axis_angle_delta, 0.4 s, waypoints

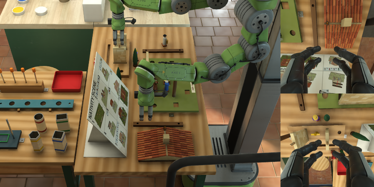R 613 -201 179, 0 0 -100, 0 100 0, 28, tips 18 -22 147, 18 22 147, -18 22 146, -18 -22 146. L 479 296 156, -1 1 -100, 1 100 1, 34, tips 18 25 146, 18 -25 146, -18 -25 146, -18 25 146. Base. Camera 518 1376 1383, -1 -70 -71, -100 1 1

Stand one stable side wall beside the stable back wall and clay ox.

right position: 0.0 0.1 -5.4; rotation: -0.03 1.00 0.01 0.5; gripper: 2.8; thumb: 0.0 0.0 0.0; index: 0.0 0.0 0.0; middle: 0.0 0.0 0.0; ring: 0.0 0.0 0.0
left position: 0.0 0.0 0.0; gripper: 3.3; thumb: 0.0 0.0 0.0; index: 0.0 0.0 0.0; middle: 0.0 0.0 0.0; ring: 0.0 0.0 0.0
base: 0.0 0.0 0.0
